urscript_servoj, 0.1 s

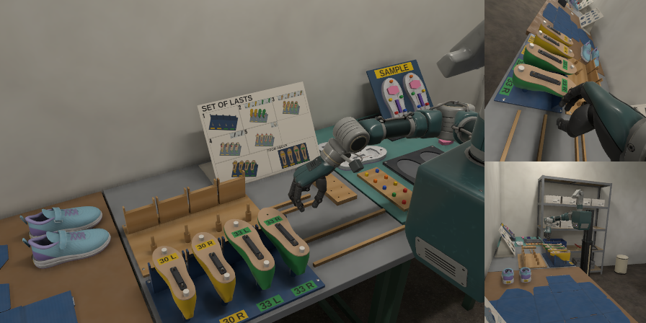R joints 72 39 -81 119 66 -59 17, 445 42 143, 0 0 -100, 45 89 0, 21, tips 14 28 124, 24 65 126, 6 64 126, -10 40 66, -22 40 58. Torso joints 713. Base. Camera -244 702 880, 71 -46 -53, -56 -83 -3
servoj([1.2510, 0.6799, -1.4102, 2.0701, 1.1524, -1.0318, 0.3000])
rq_move(198)
set_thumb([0.014, 0.028, 0.124])
set_index([0.024, 0.065, 0.126])
set_middle([0.006, 0.064, 0.126])
set_ring([-0.010, 0.040, 0.066])
set_little([-0.022, 0.040, 0.058])
set_torso([0.713])
set_base([0.000, 0.000, 0.0000])

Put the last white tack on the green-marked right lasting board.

servoj([1.2312, 0.7533, -1.3979, 1.9849, 1.2216, -0.9764, 0.1650])
rq_move(201)
set_thumb([0.014, 0.029, 0.124])
set_middle([0.006, 0.065, 0.125])
set_ring([-0.010, 0.041, 0.066])
set_little([-0.022, 0.040, 0.059])
set_base([0.000, 0.000, 0.0003])
